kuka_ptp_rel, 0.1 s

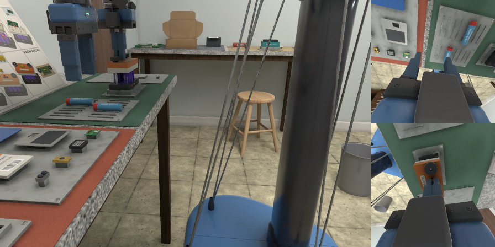R joints -33 10 84 0 -95 -58, 432 9 909, 0 0 -100, 100 1 0, 4. L joints 9 -1 97 0 -96 -9, 423 273 906, 0 0 -100, 1 -100 0, 58. Torso joints 832. Base. Camera 156 806 1001, 10 -93 -35, -99 -11 0

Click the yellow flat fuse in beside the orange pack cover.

R: PTP_REL {A1 -0.07, A2 0.05, A3 -0.05, A4 0.00, A5 -0.01, A6 0.07}
R: GRIP(15.2)
